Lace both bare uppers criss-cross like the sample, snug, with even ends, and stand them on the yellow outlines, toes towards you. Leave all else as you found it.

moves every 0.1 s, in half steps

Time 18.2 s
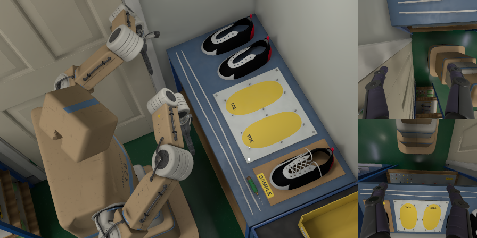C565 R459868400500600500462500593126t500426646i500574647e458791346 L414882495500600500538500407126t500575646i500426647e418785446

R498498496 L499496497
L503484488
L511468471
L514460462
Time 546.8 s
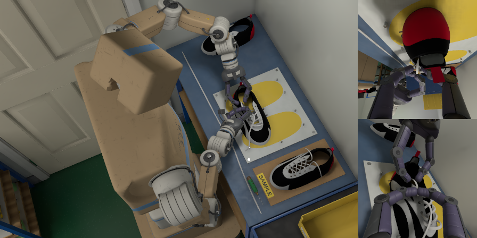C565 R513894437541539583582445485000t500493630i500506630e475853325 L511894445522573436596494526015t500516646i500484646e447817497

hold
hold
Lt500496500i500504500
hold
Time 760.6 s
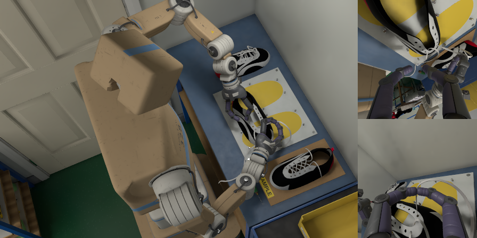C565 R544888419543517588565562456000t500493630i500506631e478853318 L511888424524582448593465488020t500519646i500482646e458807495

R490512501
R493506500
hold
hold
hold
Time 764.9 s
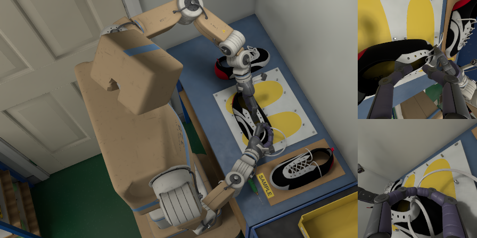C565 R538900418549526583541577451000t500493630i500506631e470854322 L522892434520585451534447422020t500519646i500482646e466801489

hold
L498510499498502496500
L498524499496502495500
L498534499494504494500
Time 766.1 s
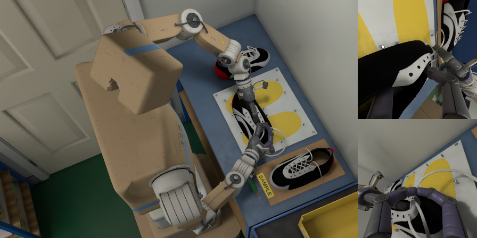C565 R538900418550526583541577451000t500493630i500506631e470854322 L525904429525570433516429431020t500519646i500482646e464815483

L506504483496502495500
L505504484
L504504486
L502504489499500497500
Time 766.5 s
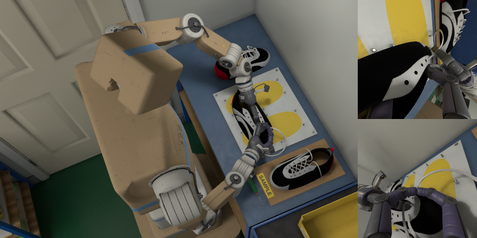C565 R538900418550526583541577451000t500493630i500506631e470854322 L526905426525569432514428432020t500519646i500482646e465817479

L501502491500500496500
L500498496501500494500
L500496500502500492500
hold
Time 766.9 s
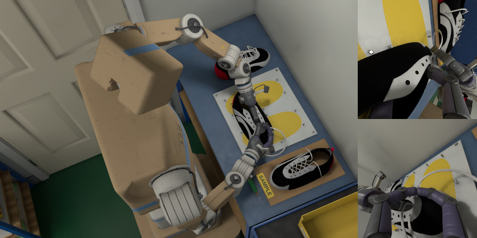C565 R538900418550526583541577451000t500493630i500506631e471854322 L527906425528569433511428431020t500519646i500482646e465818480

hold
hold
Lt500495500i500505500
hold
Lt500495500i500505500
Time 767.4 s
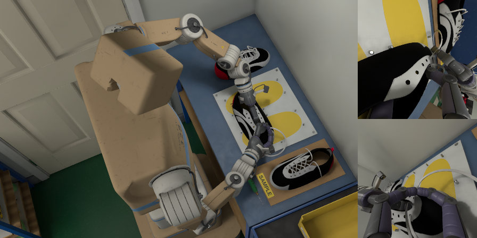C565 R538900418550526583541577451000t500493630i500506631e471854322 L527906425528568433511428431014t500515646i500485647e464818480

Lt500495500i500505500
Lt500495500i500505500
Lt500495500i500505500
Lt500495500i500505500
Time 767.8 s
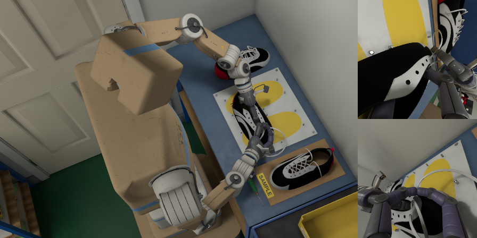C565 R538900418550526583541577451000t500493630i500506631e471854322 L527906425528568433511428431003t500509646i500490647e464818480

Lt500495500i500505500
Lt500494500i500506500
Lt500493499i500507499
Lt500497499i500506499
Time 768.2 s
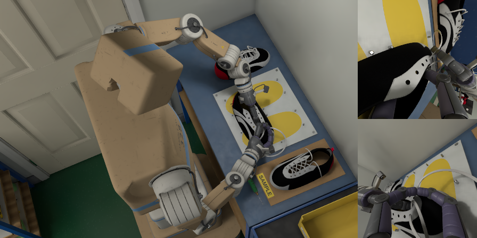C565 R538900418549526583541577451000t500493630i500506631e471854322 L527906425528568433511428431000t500508648i500491649e464818480

Lt500492496i500510495
Lt500488494i500516492
Lt500484493i500520490
hold
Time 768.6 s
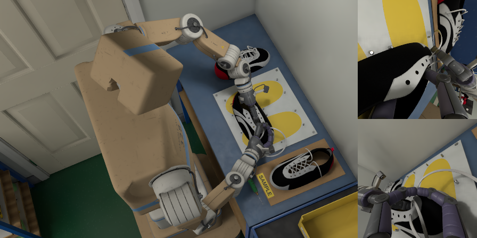C565 R538900418549526583541577451000t500493630i500506631e471854322 L527906425529568433511428431000t500507647i500492648e464818480

L497498498
hold
Lt500486493
hold
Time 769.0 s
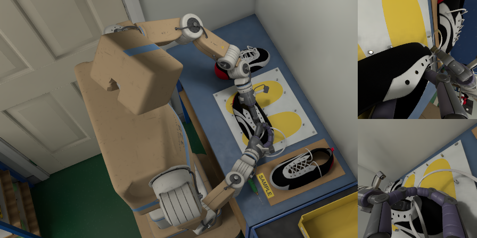C565 R538900418549526583541577451000t500493630i500506631e471854322 L527906425529568433511428431000t500506647i500492648e464818480

hold
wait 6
Rt500504497i500492495
Rt500499498i500500497
Rt500492499i500508499
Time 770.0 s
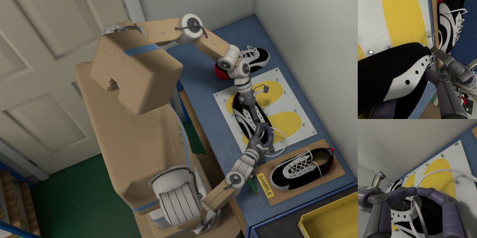C565 R538900418550526583541577451000t500492630i500506630e471854322 L527906425528568433511428431000t500506647i500492648e464818480

Rt500490500i500511500
Ri500511501
Ri500506501
Rt500499500
hold
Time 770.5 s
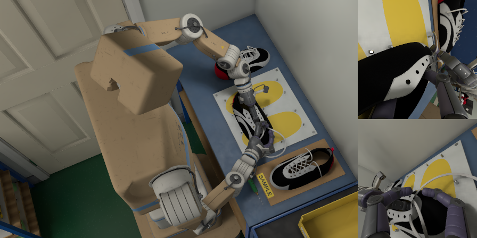C565 R538900418550526583541577451018t500482630i500517631e471854322 L527906425528568433511428431000t500506647i500492648e464818480

R498496496
R494492491
R491488485
R486486477498496496500
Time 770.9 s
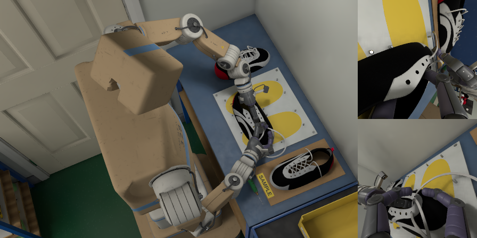C565 R537899416549526583541577451018t500482630i500517631e469854320 L527906425528568433511428431000t500506647i500492648e464818480

R480486467487486483500t500492501i500508500
R475482457473472464500
R477484460469470462500i500507500
R487490476480480476500t500498500
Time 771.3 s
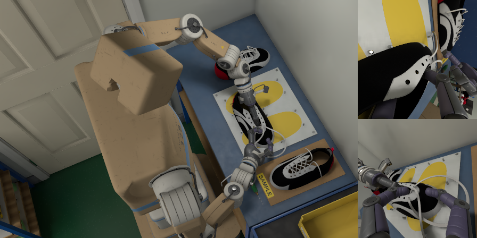C565 R532896409541532585563557448033t500475631i500524631e469854309 L527906425528568433511428431000t500506647i500492648e464818480

R494496491493490489500t500499499
Rt500500499
hold
R498498499500500500500
hold
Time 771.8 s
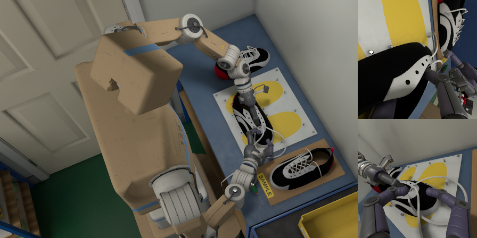C565 R532896408540532586566555449034t500474630i500525631e471854307 L527906425528568433511428431000t500506647i500492648e464818480

R504502498490492489500
R515510498474476470500
R524518498462464455500
R529522499459462452500
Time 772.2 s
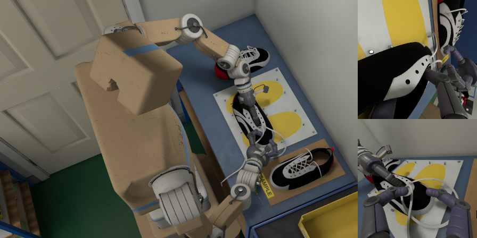C565 R535899408534539585581534452034t500475630i500525631e478853306 L527906425529569433511428431000t500506647i500492648e464818480

R523522505467468461500
R512520515482484480500
R504514516
R499506513
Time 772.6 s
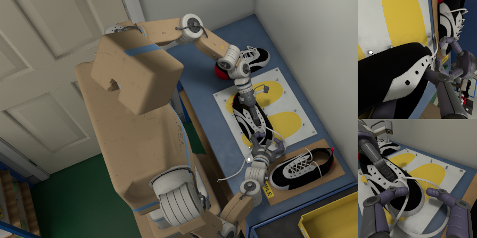C565 R538904410530547583591511461034t500475630i500525631e486851309 L527906425528569433511428431000t500506647i500492648e464818480

hold
hold
hold
hold
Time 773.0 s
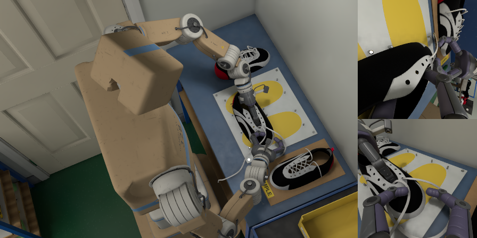C565 R538904411530547583591512460034t500475630i500525631e486851310 L527906425528568433511428431000t500506647i500492648e464818480

hold
hold
hold
hold
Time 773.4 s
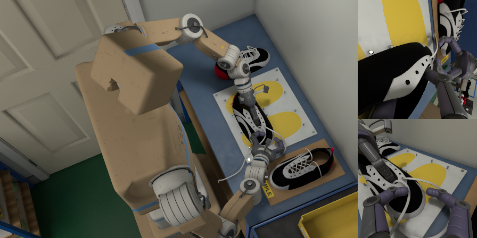C565 R538904411530547583591512460034t500475630i500525631e486851310 L527906425528568433511428431000t500506647i500492648e464818480

R497500501
hold
R498500499
R498500499
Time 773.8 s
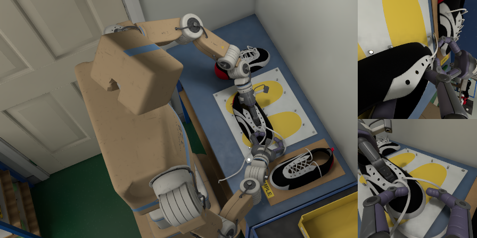C565 R538905411530547583591512460034t500475630i500525631e486852310 L527906425528568433511428431000t500506647i500492648e464818480

hold
R498498499
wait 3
R498498499
R498500499
Rt500500501
hold
R498500499
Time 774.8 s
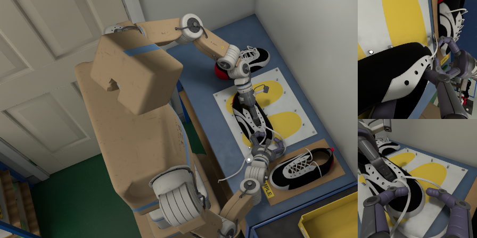C565 R538905411530547583591512460034t500475630i500525631e486851310 L527906425528568433511428431000t500506647i500492648e464818480

hold
Rt500499500
hold
L497496501502498501500
L496492502505494503500
L492488505507492504500
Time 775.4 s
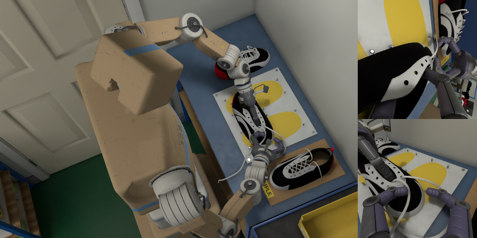C565 R538905411530547583591512460034t500474630i500525631e486851310 L527906426529570434513429430000t500506647i500492648e464817481

L490484505506490506500
R497500501 L489480507503488507500
L490474508491488506500
Rt500500501 L491472506483490508500
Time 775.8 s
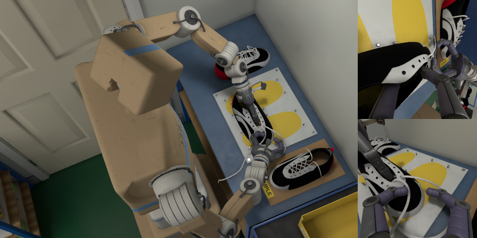C565 R538905411530547583591512460034t500474630i500525631e486851310 L525902427531572437521431431000t500506647i500492648e462814486

L495470501482494510500
L500468496490496513500
L507466485503498514500
L511464478511498516500
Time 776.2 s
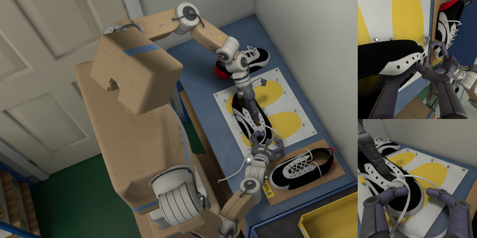C565 R538905411530547583591512460034t500474630i500525631e486851310 L525897427528569433529428438000t500506647i500492648e463811487

Rt500501500 L513462475506490520500
L511462474493478524500i500518491
R498498499 L511466471470460526500
L512468472456446529500
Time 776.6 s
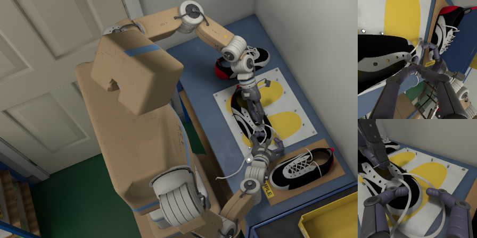C565 R538906411530547583591512460033t500475630i500525631e486851310 L528889421526571434550432447000t500505647i500493648e465809486

R497500501 L515466472448442536500
Rt500499500 L516464470447448540500
L517464468447454545500
L519464465446458549500
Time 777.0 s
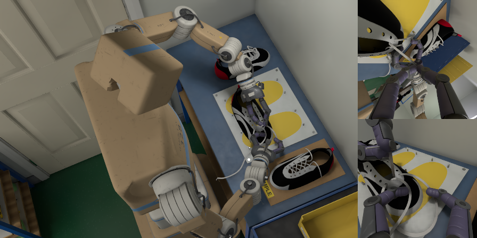C565 R538906411530547583591512460033t500475630i500525631e486852310 L532883415535554423581442496000t500505647i500493647e460817486

R498500499 L519464465441460555500
L519466465439464557500
Rt500498501 L517464464443468554500
L518454462455476543500
